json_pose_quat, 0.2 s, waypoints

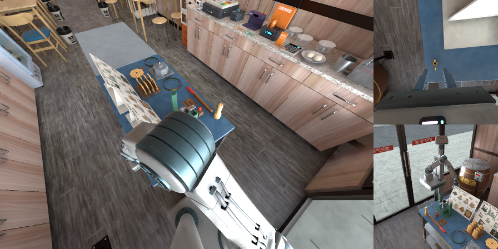R -118 462 846, 0 -1 -100, 100 6 0, 36. Base. Head 56 59. Camera -38 207 1533, 29 43 -85, 83 -56 0
{"arm": {"position": [-0.118, 0.462, 0.846], "rotation": [0.004, 0.685, 0.729, -0.004], "gripper": 0.036}, "base": [0.000, 0.000, 0.000], "head": [0.973, 1.024]}

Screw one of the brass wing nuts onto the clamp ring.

{"arm": {"position": [-0.118, 0.461, 0.845], "rotation": [0.003, 0.685, 0.729, -0.004]}}
